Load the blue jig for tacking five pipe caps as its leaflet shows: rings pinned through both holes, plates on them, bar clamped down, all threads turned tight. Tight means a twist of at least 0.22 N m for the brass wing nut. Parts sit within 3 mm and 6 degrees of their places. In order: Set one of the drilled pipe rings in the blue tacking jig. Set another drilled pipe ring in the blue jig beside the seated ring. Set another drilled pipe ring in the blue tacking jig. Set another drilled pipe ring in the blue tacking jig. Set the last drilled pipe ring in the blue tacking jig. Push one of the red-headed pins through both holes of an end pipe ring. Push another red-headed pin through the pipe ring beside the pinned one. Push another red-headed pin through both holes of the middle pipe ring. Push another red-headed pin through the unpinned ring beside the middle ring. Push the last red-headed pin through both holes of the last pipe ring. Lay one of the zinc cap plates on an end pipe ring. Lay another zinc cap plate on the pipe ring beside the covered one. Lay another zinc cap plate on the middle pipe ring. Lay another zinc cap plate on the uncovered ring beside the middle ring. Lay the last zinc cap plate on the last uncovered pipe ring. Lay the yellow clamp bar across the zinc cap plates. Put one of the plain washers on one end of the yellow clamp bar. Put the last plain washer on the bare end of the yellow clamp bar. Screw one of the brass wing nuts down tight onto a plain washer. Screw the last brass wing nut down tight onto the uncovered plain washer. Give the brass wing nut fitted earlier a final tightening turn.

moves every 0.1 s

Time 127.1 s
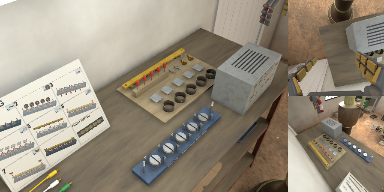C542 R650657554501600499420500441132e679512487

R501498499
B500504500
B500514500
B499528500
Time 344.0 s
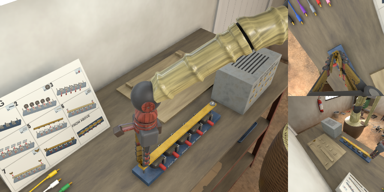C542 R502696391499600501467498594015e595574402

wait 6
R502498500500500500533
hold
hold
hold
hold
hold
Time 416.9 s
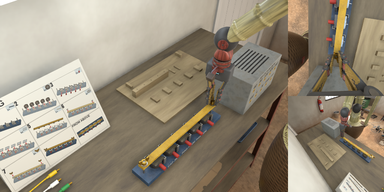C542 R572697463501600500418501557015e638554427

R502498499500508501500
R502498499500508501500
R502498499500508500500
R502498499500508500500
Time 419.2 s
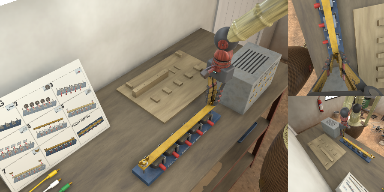C542 R572697463501600500438501579015e637554427

hold
R502499499
hold
hold
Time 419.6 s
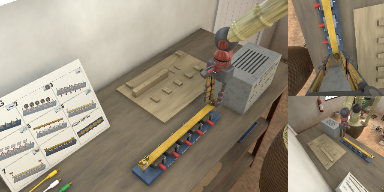C542 R572697463501600500438501579034e637554427

hold
R501488500
R501479499
R499476497500497501500
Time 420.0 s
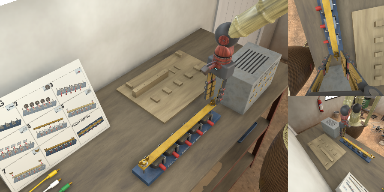C542 R572693463501600500438501579034e640553426

R496480494500492500500
R490486488500485500500
R483492482500478500500
R476496475500469500500
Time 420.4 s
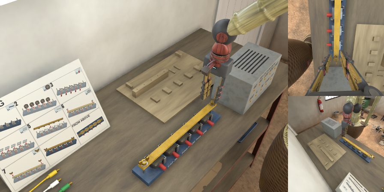C542 R566687457501600500419500559034e641552423

R471498469500462500500
R468499466500457501500
R467498464499455501500
R466498464499454501500
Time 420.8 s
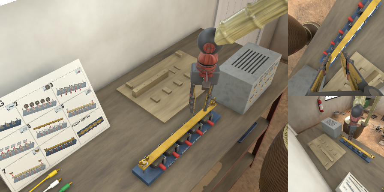C542 R551687442501600501400501499034e633553421

R466499463499454501500
R466499463499454501500
R465498464499454501500
R465498464499454501500
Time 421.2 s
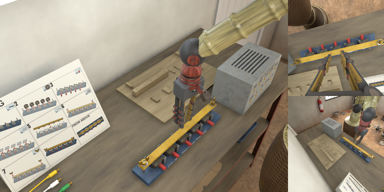C542 R536687426500600500423500436034e623556417

R466498464500454501500
R466498464500455501500
R466498464499455501500
R465499464499454501500
